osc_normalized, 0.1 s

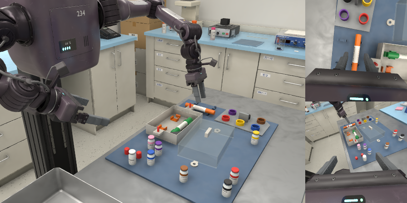R 351 -142 1073, 19 84 -51, 95 -28 -11, 110. L 421 410 927, 29 2 -96, 4 -100 0, 44. Base. Camera 868 -600 1420, -52 74 -43, 82 57 0

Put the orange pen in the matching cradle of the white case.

[0.000, 0.000, 0.000, 0.000, 0.000, 0.000, -1.00, 0.001, -0.004, -0.013, 0.000, 0.000, 0.000, 0.20, 0.000, 0.000, 0.000]
